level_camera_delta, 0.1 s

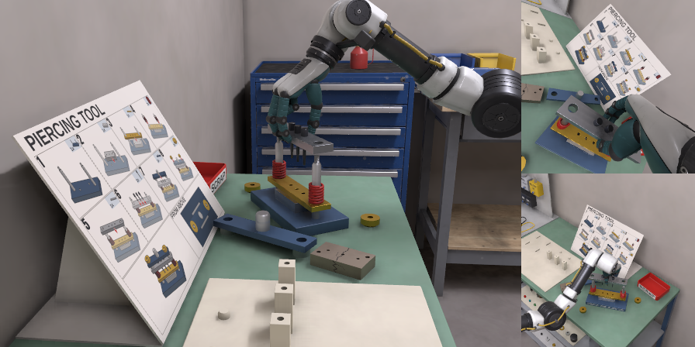R 65 238 956, 1 100 0, -92 1 -38, 34, tips 15 21 125, 23 70 126, 6 70 126, -10 42 56, -22 42 51. Base. Camera 1263, -1 31 95, 100 2 0

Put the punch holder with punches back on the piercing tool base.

R501500506500499500485t503535488i498482495m499482493r499500501l500500500 B500500500
